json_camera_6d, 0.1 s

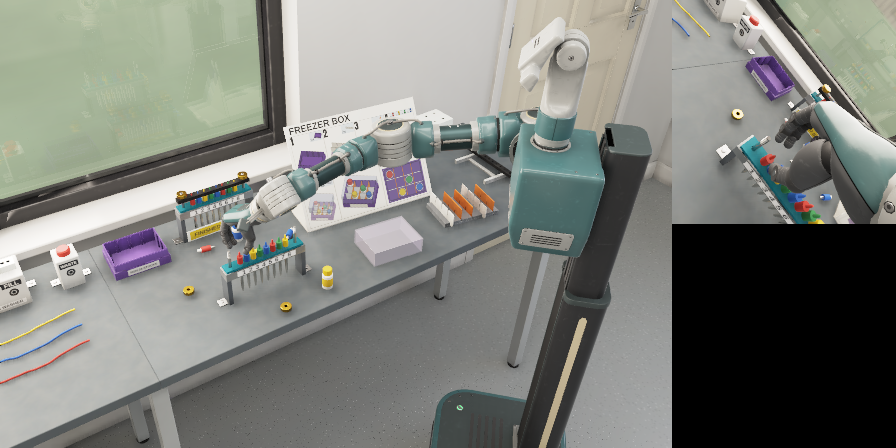R -231 52 1582, -8 76 65, -83 -41 37, 27, tips 15 26 124, 23 68 125, 6 68 125, -10 41 64, -21 38 58. Base. Camera 1163, 1 -80 -61
{"arm": {"position": [-0.231, 0.052, 1.582], "rotation": [-0.550, 0.508, -0.663, -0.831, -0.412, 0.373], "gripper": 0.027, "thumb": [0.015, 0.026, 0.124], "index": [0.023, 0.068, 0.125], "middle": [0.006, 0.068, 0.125], "ring": [-0.010, 0.041, 0.064], "little": [-0.021, 0.038, 0.058]}, "base": [0.000, 0.000, 0.000]}

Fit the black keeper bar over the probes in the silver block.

{"arm": {"position": [-0.226, 0.009, 1.557], "rotation": [-0.550, 0.509, -0.662, -0.831, -0.412, 0.373], "gripper": 0.027, "thumb": [0.015, 0.026, 0.124], "index": [0.023, 0.069, 0.125], "middle": [0.007, 0.069, 0.126], "ring": [-0.010, 0.041, 0.066], "little": [-0.021, 0.039, 0.059]}, "base": [0.000, 0.000, 0.000]}
